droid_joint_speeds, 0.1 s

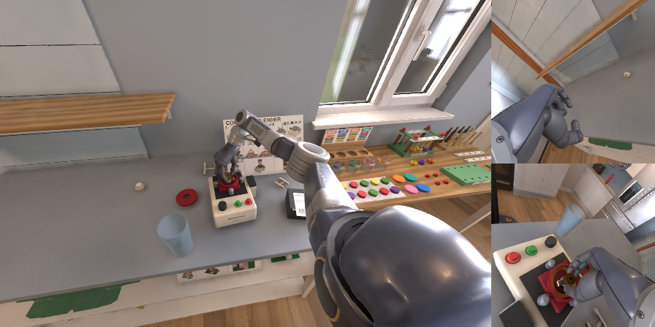R joints 32 82 -76 29 111 -96 -99, 595 -273 149, 0 0 -100, -12 99 0, 20, tips 15 28 125, 24 63 126, 6 63 126, -10 40 66, -21 39 59. L joints 69 66 -47 121 50 -91 29, 481 319 333, 34 3 -94, -94 -8 -34, 15, tips 17 -25 106, 17 -68 108, 6 -44 74, -10 -40 66, -21 -39 59. Torso joints 603. Base. Head -33 39. Camera 106 -46 655, 65 -42 -64, -54 -84 0

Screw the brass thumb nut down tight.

[0.71, -0.23, 0.06, 1.24, -0.24, 0.92, 1.56, 0.94, 0.002, 0.049, -0.008, -0.003, -0.027, -0.008, 0.000, 0.000, 0.000, 0.000, 0.000, 0.000, 0.000, 0.000, 0.000, 0.00, 0.00, 0.00, 0.01, 0.00, 0.00, 0.00, 0.84, 0.000, 0.000, 0.000, 0.000, 0.000, 0.000, 0.000, 0.000, 0.000, 0.000, 0.000, 0.000, 0.000, 0.000, 0.000, 0.000, 0.000, 0.000, 0.00, 0.00, 0.00]
